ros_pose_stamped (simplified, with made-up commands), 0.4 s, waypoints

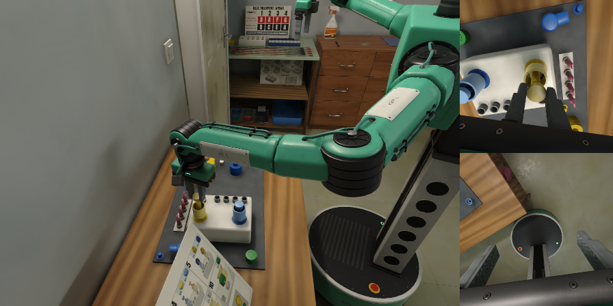R 494 -79 476, 0 0 -100, 0 -100 0, 110. L 555 622 181, 0 0 -100, 100 7 0, 26. Base. Camera 197 1049 764, 39 -68 -62, -88 -48 -2
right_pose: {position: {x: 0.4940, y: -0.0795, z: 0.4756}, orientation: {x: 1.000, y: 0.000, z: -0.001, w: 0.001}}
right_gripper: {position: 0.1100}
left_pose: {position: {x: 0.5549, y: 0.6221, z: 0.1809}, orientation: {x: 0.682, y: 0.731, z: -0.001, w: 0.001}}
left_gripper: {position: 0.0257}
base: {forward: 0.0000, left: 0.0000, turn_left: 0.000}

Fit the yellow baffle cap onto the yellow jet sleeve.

right_pose: {position: {x: 0.4944, y: -0.0797, z: 0.4754}, orientation: {x: 1.000, y: 0.000, z: 0.000, w: 0.001}}
left_pose: {position: {x: 0.5542, y: 0.6223, z: 0.1712}, orientation: {x: 0.684, y: 0.729, z: -0.001, w: 0.004}}
left_gripper: {position: 0.0207}
base: {forward: 0.0002, left: -0.0001, turn_left: -0.001}
